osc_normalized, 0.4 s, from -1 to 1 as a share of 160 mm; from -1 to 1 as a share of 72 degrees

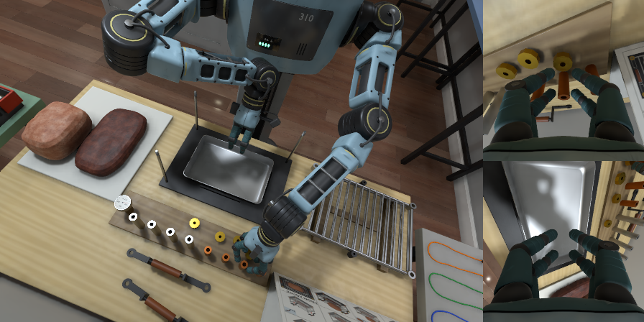R 336 -68 133, 41 -11 -90, 88 -20 43, 16, tips 19 -16 131, 19 16 131, -19 17 131, -19 -16 131. L 643 11 53, 29 -18 -94, 53 85 0, 23, tips 19 19 131, 19 -20 131, -19 -20 131, -19 20 131. Base. Camera 741 -85 744, -50 5 -87, -13 98 13

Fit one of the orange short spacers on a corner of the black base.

[0.384, -0.202, 0.391, 0.000, 0.000, 0.000, 0.71, 0.000, 0.000, 0.000, 0.000, 0.000, 0.000, 0.000, 0.000, 0.000, 0.000, 0.000, 0.000, -0.002, 0.000, -0.007, 0.000, 0.000, 0.000, 0.80, 0.000, -0.024, 0.002, 0.000, 0.022, 0.002, 0.000, 0.010, 0.003, 0.000, -0.010, 0.003, 0.000, 0.000, 0.000]
